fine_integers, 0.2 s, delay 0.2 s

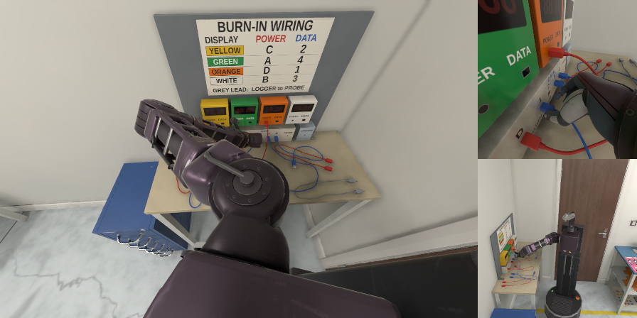R 113 -623 64, 17 -61 -77, -96 -27 1, 17, tips 15 18 104, 12 59 105, 6 36 62, -9 34 55, -18 33 49. Base. Head -78 52. Camera 66 -78 607, 13 -60 -79, -98 -21 0
11340,-62335,6427,20951,-15769,7492,1722,1469,1803,10433,1216,5923,10511,562,3647,6155,-875,3355,5492,-1813,3306,4944,0,0,0,-13604,9091

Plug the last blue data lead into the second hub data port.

14082,-59797,12439,20871,-15799,7535,1559,1293,1976,10424,1184,5955,10527,555,3617,6153,-877,3344,5554,-1784,3317,4952,-9,22,-3,-13600,9092
